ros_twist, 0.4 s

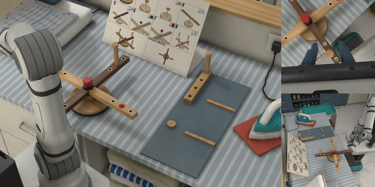R 260 210 224, 42 -25 -87, -53 -85 -1, 46. Camera -427 -718 1261, 55 45 -70, 62 -78 -2

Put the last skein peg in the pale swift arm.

twist: {linear: {x: 0.204, y: -0.114, z: -0.030}, angular: {x: 0.00, y: 0.00, z: 0.21}}
gripper: {position: 0.046}
